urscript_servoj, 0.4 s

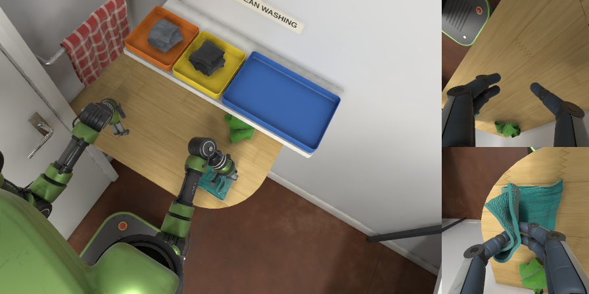R joints -13 5 98 -51 -103 -91, 503 -233 112, 9 -16 -98, -5 98 -17, 2, tips 0 -10 145, 12 9 145, -12 9 145. L joints -2 -12 121 -19 -70 -133, 468 218 133, 17 -17 -97, 77 64 2, 50, tips 0 34 145, 12 -33 147, -12 -33 147. Torso joints 708. Base. Camera 135 -270 1284, 37 9 -93, 49 -86 11
servoj([-0.2309, 0.0788, 1.7189, -0.8953, -1.7907, -1.5800]) # right
rq_move(251) # right
set_thumb([0.000, -0.010, 0.145]) # right
set_index([0.012, 0.009, 0.145]) # right
set_middle([-0.012, 0.009, 0.145]) # right
servoj([-0.0352, -0.2107, 2.1052, -0.3285, -1.2133, -2.3235]) # left
rq_move(155) # left
set_thumb([0.000, 0.034, 0.145]) # left
set_index([0.012, -0.033, 0.147]) # left
set_middle([-0.012, -0.033, 0.147]) # left
set_torso([0.708])
set_base([0.000, 0.000, 0.0000])

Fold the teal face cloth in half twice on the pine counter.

servoj([-0.3449, 0.1097, 1.5914, -1.0271, -1.8382, -1.4751]) # right
rq_move(254) # right
set_thumb([0.000, 0.002, 0.139]) # right
set_index([0.012, 0.002, 0.142]) # right
set_middle([-0.012, 0.001, 0.142]) # right
set_base([0.000, 0.000, -0.0001])
